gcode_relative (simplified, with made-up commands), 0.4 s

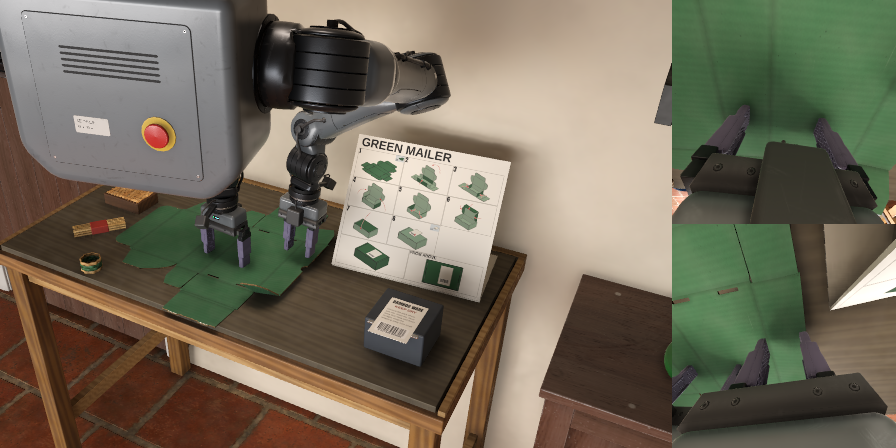R 427 -88 60, -4 8 -100, -22 -97 -7, 44. L 401 78 30, 0 0 -100, -32 -95 0, 93. Base. Camera -844 -468 927, 83 19 -52, 24 -97 2

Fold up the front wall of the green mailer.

T1 G91 G1 X-13.0 Y-19.2 Z-0.3 A1.4 B-1.9 C0.0 S43.6
T2 G91 G1 X0.0 Y0.0 Z0.0 A0.0 B0.0 C0.0 S94.0
